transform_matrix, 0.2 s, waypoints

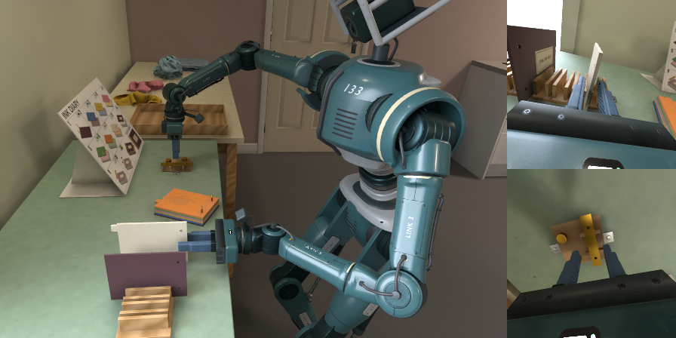R 492 -402 63, 1 0 -100, 15 99 0, 40. L 518 104 64, 99 -14 0, -14 -99 0, 22. Base. Camera 572 801 604, -26 -86 -45, -96 26 5
right matrix: -0.989 0.145 0.011 0.492 0.145 0.989 0.001 -0.402 -0.010 0.003 -1.000 0.063; gripper: 0.040
left matrix: -0.003 -0.140 0.990 0.518 0.002 -0.990 -0.140 0.104 1.000 0.001 0.003 0.064; gripper: 0.022
base: 0.000 0.000 0.000

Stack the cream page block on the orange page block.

right matrix: -0.988 0.154 0.010 0.492 0.154 0.988 0.001 -0.402 -0.010 0.003 -1.000 0.063
left matrix: -0.003 -0.140 0.990 0.517 0.002 -0.990 -0.140 0.104 1.000 0.001 0.003 0.064; gripper: 0.000
base: 0.001 0.000 0.000
